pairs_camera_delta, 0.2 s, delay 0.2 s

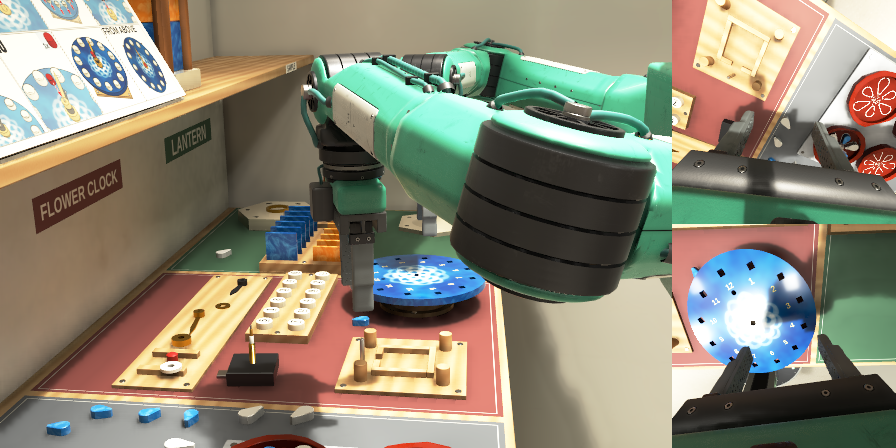R 136 -7 1215, 4 96 26, 1 -26 96, 80. L 22 66 864, 3 96 26, 13 25 -96, 72. Base. Camera 435, -3 -96 -26

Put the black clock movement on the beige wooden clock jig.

R: position x=-85 y=+34 z=+10 rotation rx=+0.3 ry=+16.0 rz=+4.8 grip=-20 | L: position x=-60 y=+49 z=+70 rotation rx=+0.2 ry=+6.6 rz=+2.3 | base forward=+0 left=+0 turn_left=+0.0
